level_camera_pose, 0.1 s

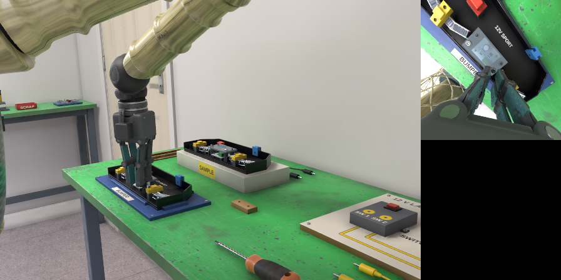R -174 292 942, 0 100 1, 90 0 -43, 13. Camera 350, -1 22 97, 100 4 0
R456573486500600501590500457013

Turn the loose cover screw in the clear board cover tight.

R458573485501600501600499498013
